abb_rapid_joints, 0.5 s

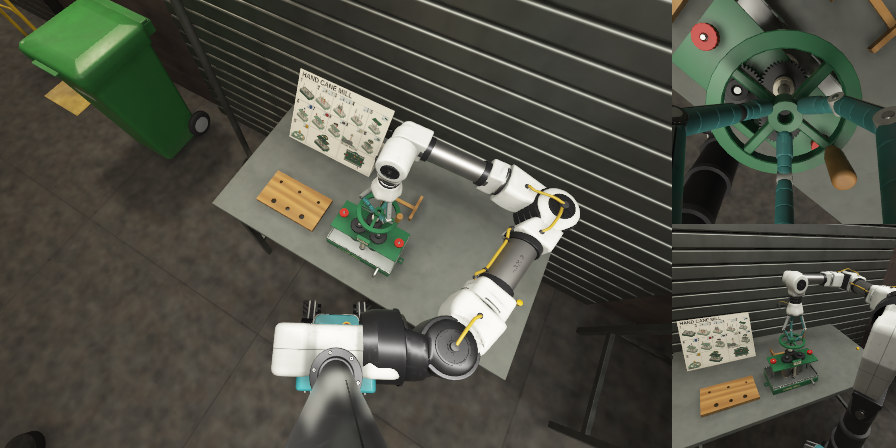R joints 88 47 -84 113 -89 95 -10, 421 -131 266, 0 0 -100, -25 -97 0, 25, tips 0 -18 198, 17 10 199, -16 10 199. Torso joints 466. Base. Camera 35 -7 1145, 36 1 -93, 3 -100 0
MoveAbsJ [88.4,47.3,-84.1,113.3,-89.4,94.9,-9.7], vmax, fine, tool0;
g_MoveTo 24.8;
Set_thumb [0.0,-17.6,198.2];
Set_index [16.9,9.9,199.3];
Set_middle [-16.3,10.1,199.0];
Set_torso [465.6];
Set_base [0.0,0.0,0.0];

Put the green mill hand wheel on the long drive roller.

MoveAbsJ [87.4,46.6,-85.3,112.3,-91.0,93.8,-9.9], vmax, fine, tool0;
g_MoveTo 9.8;
Set_thumb [0.0,-5.2,194.3];
Set_index [-5.1,-1.2,190.3];
Set_middle [4.5,0.8,191.0];
Set_torso [471.0];
Set_base [0.0,-0.1,0.0];
